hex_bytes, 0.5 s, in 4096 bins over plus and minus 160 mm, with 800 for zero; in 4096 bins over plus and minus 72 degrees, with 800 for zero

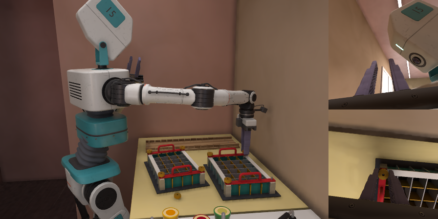R 372 451 1119, 0 100 0, 2 0 -100, 25. L -145 17 1263, 27 -74 -61, -96 -14 -26, 30. Base. Camera 1347, -1 21 98, 100 3 0

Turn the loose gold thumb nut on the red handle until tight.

8007FB8027FD7F5E5CD9E800800800800800800C3B800800800
